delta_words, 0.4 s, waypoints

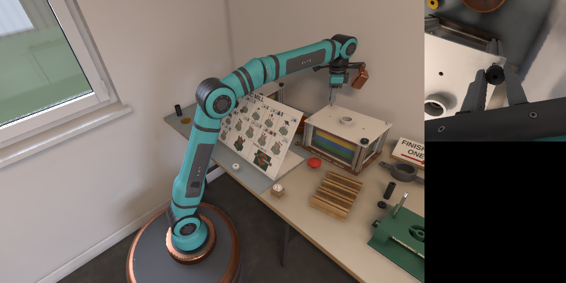R 461 559 947, 0 100 0, 38 0 93, 25. Base. Camera 754, -9 60 79, 99 15 0

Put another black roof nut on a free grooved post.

R down 18 close 6 B500500500
